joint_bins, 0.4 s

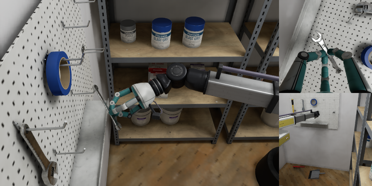R joints -70 150 175 66 -46 -59, 218 935 1212, -38 88 -30, 11 36 93, 4, tips 0 -8 142, 12 7 146, -8 2 143. Torso joints 804. Camera -313 857 1803, 72 -1 -69, -2 -100 0

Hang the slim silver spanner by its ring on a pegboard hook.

128 130 130 119 125 138 0 128 128 128 128 128 128 128 128 128 128
